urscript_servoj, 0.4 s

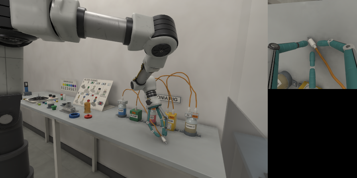R joints 90 44 -120 97 77 -87 -16, 543 -382 36, -13 -44 -89, 26 85 -46, 28, tips 0 -20 199, 18 11 199, -17 10 199. Torso joints 448. Base. Camera -36 -650 358, 77 62 -14, 63 -77 3
servoj([1.5643, 0.7634, -2.0909, 1.6954, 1.3367, -1.5099, -0.2730])
rq_move(214)
set_thumb([0.000, -0.020, 0.199])
set_index([0.018, 0.011, 0.199])
set_middle([-0.017, 0.010, 0.199])
set_torso([0.448])
set_base([0.000, 0.000, 0.0000])

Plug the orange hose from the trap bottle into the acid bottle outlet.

servoj([1.5381, 0.7592, -2.0978, 1.6815, 1.3114, -1.4851, -0.2849])
set_index([0.017, 0.011, 0.199])
set_middle([-0.018, 0.010, 0.199])
